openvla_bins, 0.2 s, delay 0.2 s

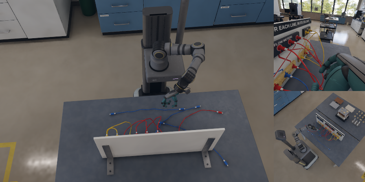R 194 100 1509, 2 94 33, -100 -1 8, 16, tips 14 20 90, 14 59 92, 5 36 63. Base. Camera 1574, -3 -54 -84

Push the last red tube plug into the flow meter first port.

136 125 133 131 135 123 45 128 128 128 128 128 128 128 128 128 128 128 128
